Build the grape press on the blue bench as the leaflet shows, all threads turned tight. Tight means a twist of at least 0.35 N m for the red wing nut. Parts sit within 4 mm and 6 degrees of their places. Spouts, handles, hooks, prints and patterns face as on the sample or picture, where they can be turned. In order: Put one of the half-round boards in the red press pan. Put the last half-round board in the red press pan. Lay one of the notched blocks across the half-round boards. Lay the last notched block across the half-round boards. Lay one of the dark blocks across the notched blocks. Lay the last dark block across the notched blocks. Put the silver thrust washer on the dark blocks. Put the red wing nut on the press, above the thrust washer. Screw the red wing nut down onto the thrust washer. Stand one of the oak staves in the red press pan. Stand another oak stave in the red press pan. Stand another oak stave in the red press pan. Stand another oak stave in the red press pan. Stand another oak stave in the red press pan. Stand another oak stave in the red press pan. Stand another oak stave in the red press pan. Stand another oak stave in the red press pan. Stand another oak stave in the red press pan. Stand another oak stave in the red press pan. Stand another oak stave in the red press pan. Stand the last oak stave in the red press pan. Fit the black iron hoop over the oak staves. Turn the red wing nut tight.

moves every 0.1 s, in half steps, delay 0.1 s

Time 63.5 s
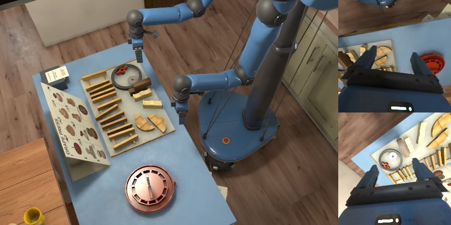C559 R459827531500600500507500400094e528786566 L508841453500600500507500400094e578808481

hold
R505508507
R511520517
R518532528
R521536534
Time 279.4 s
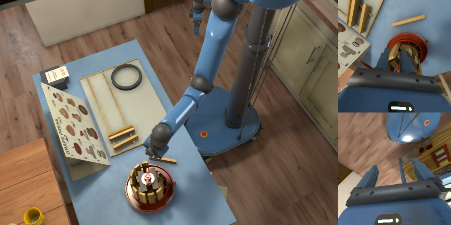C559 R535863607500600500492500400094e614793601 L475848404475597506581524447025e531805468

L538544517534422518500
L538544517539424519500
L538544517543426518500
L537544515546428517500
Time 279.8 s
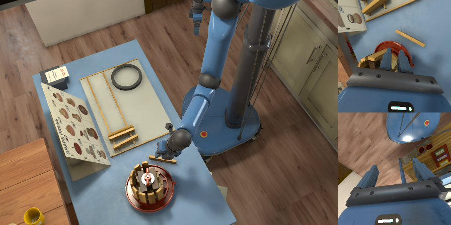C559 R535863607500600500492500400094e614793601 L484857407456589510590543510021e540808475

L535544514550430516500
L532544514552434515500
L531542513554438514500
L529540512555442512500
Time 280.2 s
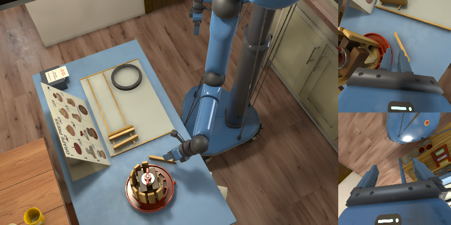C559 R535863607500600500492500400094e614793601 L491867411439578514563537568021e546810479

L524536509552450510500
L516530509545460509500
L509522505532472506500
L506516502519482503500
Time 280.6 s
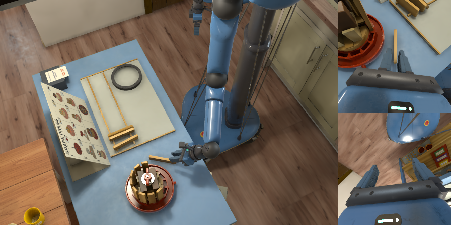C559 R535863607500600500492500400094e614793601 L497875413427567516529508595021e548810478

L502510501509492502500
L502506501
hold
hold
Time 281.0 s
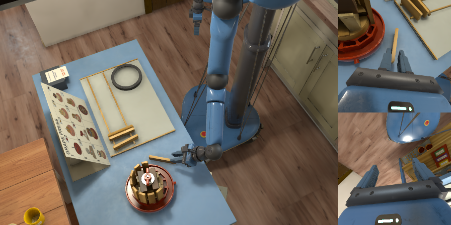C559 R535863607500600500492500400094e614793601 L497878413425564516521500598021e548809477

L500500500
hold
L500502500
L500508500503500497500
L502516501505500497500
L502528501506500500500
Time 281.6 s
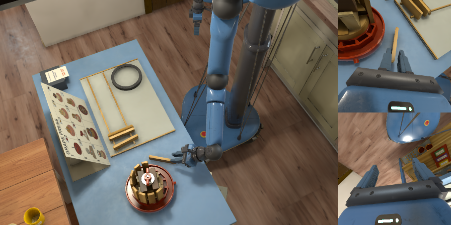C559 R535863607500600500492500400094e614793601 L497879413425564517521499598021e548809476

L500538500506500500500
L500536500
L501528498498500499479
L500520500
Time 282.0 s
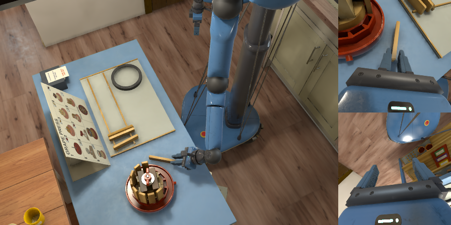C559 R535863607500600500492500400094e614793601 L497886413426564519521495598021e547808470

L500512500500500500500
hold
hold
hold
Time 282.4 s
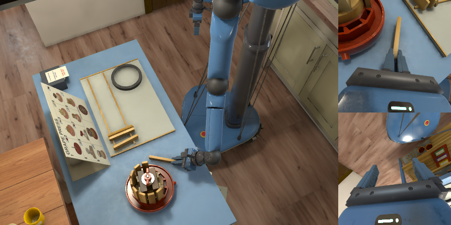C559 R535863607500600500492500400094e614793601 L497889413426564519521496598010e547807468

hold
hold
L500498500496500499500
L502490501488504498500
L503474500471512497500
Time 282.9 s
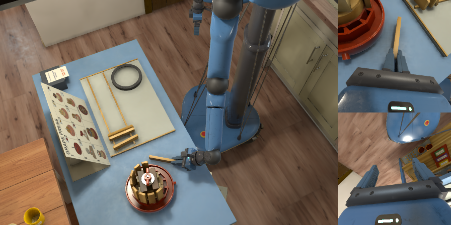C559 R535863607500600500492500400094e614793601 L498889413426565518522498598010e547807469

L503458500453518494500
L503442500438526490500
L503430497429532485500
L504420493426534479500
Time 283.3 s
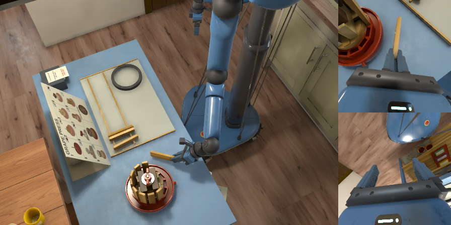C559 R535863607500600500492500400094e614793601 L498878413433574503538532587010e548811485

L503416487425538474500
L501414480428542468500
L501414474429544464500
L500420469434544458500
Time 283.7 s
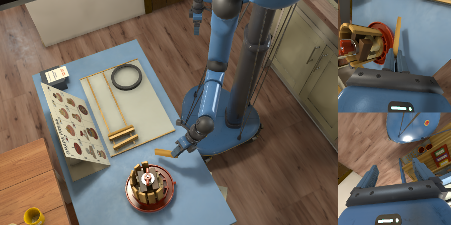C559 R535863607500600500492500400094e614793601 L499860410447581477569558544010e550812500

L497424461436544452500
L494432445442544448500
L491444430447542445500
L484466411454536446500
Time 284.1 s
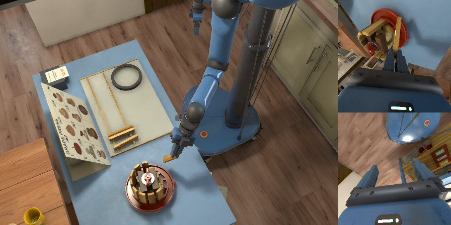C559 R535863607500600500492500400094e614793601 L498844400465581453593535492010e551812500

L478490395465530452500
L479506404477520468500
L482514425489508485500
L487516450497502495500
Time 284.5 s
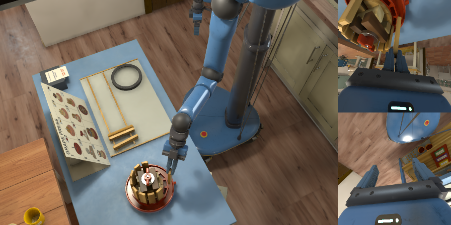C559 R535863607500600500492500400094e614793601 L494842379479577440595501469010e544811486

L493512468
L497506482
L498502490
L500504494
